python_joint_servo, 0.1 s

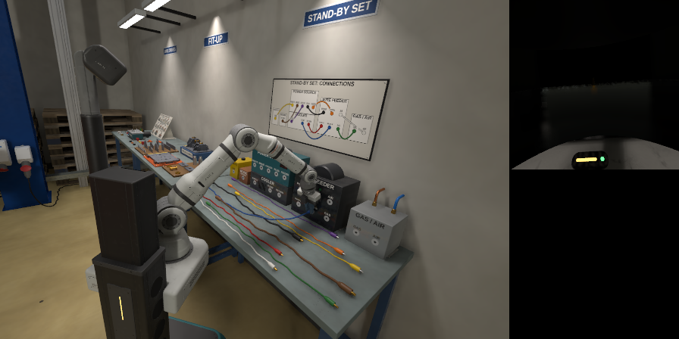R joints 53 39 85 9 39 -22, 481 -530 65, 26 -18 -95, -61 -80 -1, 15. Torso joints 439. Base. Camera -637 -457 616, 93 19 -31, 23 -97 7
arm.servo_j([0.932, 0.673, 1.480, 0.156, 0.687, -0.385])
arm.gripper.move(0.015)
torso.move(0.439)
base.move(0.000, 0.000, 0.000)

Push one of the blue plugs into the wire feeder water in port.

arm.gripper.move(0.028)
